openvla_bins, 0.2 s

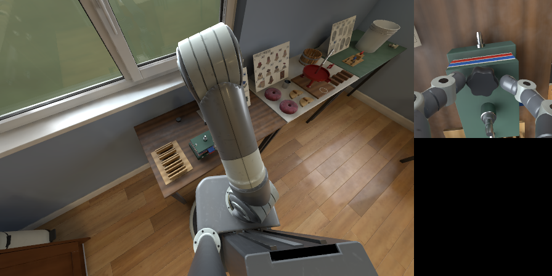R 47 -33 880, 0 51 86, 36 80 -48, 45, tips 0 -35 175, 30 109 169, 0 33 177, -30 109 169. Base. Camera 1606, 0 -51 -86

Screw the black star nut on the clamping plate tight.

128 127 127 128 85 56 79 128 128 129 128 132 125 128 129 128 128 134 123 128 128 128
